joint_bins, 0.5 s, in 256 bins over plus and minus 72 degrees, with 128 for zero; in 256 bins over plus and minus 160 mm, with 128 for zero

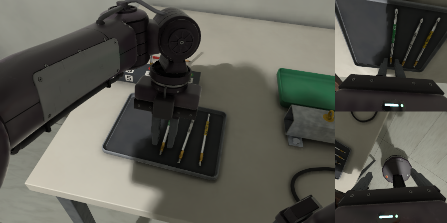R joints 7 -6 -45 98 0 -107 45, 369 71 185, 0 0 -100, 0 -100 0, 110. L joints 11 2 46 70 -56 -96 -116, 380 386 30, -16 -20 -97, 79 -61 0, 19. Torso joints 901. Camera 248 114 441, 30 60 -74, 91 -42 3

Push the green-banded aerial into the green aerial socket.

128 128 128 128 128 128 128 255 127 130 125 125 129 132 129 1 128
